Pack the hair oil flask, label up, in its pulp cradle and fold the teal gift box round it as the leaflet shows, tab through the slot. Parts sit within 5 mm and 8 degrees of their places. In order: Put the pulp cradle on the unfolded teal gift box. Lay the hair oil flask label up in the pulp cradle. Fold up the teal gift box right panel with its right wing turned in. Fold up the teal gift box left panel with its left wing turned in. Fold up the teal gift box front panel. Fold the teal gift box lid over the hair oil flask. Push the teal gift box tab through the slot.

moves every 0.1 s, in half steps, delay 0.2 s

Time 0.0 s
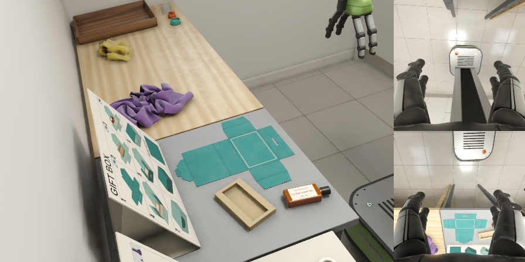C539 R596630492500600500534500406126t518426647i518574647m482574647r482426647e660595524 L629643435500600500466500594126t518574647i518426647m482426647r482574647e703601428

hold
B503499500
B512496499
R500500500 L500500500 B523491498
B535487497
B544483497
B552480496
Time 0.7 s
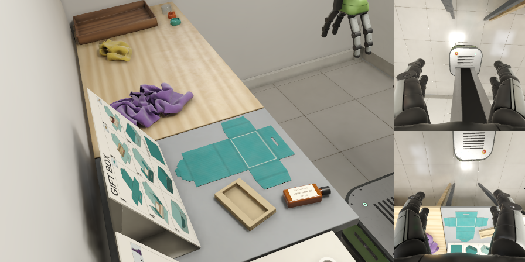C539 R591629492499600500534500406126t518426647i518574647m482574647r482426647e655595524 L624643435499600500466500594126t518574647i518426647m482426647r482574647e698601428

B556478496
B559478496
B557479496
B554480496
B547482496
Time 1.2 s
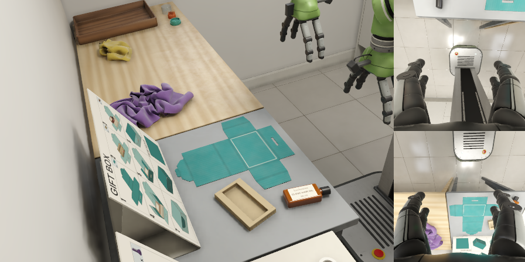C539 R559630494500600500532500405126t518426647i518574647m482574647r482426647e627595525 L591643437500600500468500595126t518574647i518426647m482426647r482574647e668601429

B540485497
B530489498
B518494499
hold
hold
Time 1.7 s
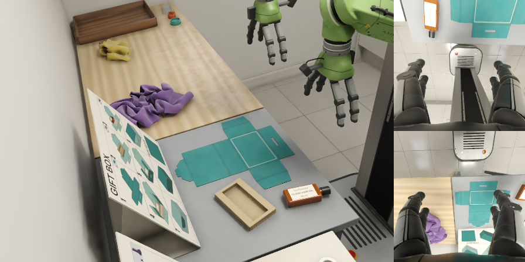C539 R536630496501600500531500405126t518426647i518574647m482574647r482426647e603595526 L567644438501600500469500595126t518574647i518426647m482426647r482574647e643601429

hold
hold
hold
hold
hold
